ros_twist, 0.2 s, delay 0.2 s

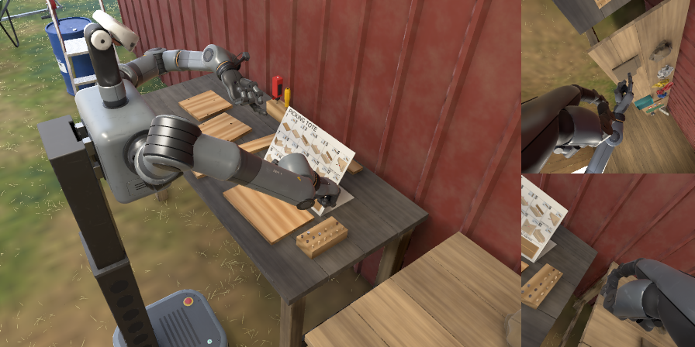R 449 -407 1196, 0 0 -100, 100 0 0, 0, tips 35 77 95, 29 110 121, 6 40 65, -13 38 59. L 429 -114 1426, 14 -92 36, 14 38 91, 0, tips 35 -77 94, 30 -110 121, 6 -41 65, -13 -37 60. Base. Camera -112 -1044 2048, 38 65 -66, 86 -51 -1

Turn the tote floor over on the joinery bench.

right_twist: {linear: {x: 0.000, y: 0.000, z: 0.000}, angular: {x: 0.00, y: 0.00, z: 0.00}}
right_gripper: {position: 0.000}
right_thumb: {thumb_x: 0.000, thumb_y: 0.000, thumb_z: 0.000}
right_index: {index_x: 0.000, index_y: 0.000, index_z: 0.000}
right_middle: {middle_x: 0.000, middle_y: 0.000, middle_z: 0.000}
right_ring: {ring_x: 0.000, ring_y: 0.000, ring_z: 0.000}
left_twist: {linear: {x: 0.227, y: 0.171, z: 0.070}, angular: {x: -1.50, y: 2.61, z: 0.65}}
left_gripper: {position: 0.000}
left_thumb: {thumb_x: 0.000, thumb_y: 0.000, thumb_z: 0.000}
left_index: {index_x: 0.000, index_y: 0.000, index_z: 0.000}
left_middle: {middle_x: 0.000, middle_y: 0.000, middle_z: 0.000}
left_ring: {ring_x: 0.000, ring_y: 0.000, ring_z: 0.000}
cmd_vel: {linear: {x: 0.000, y: 0.000}, angular: {z: 0.00}}
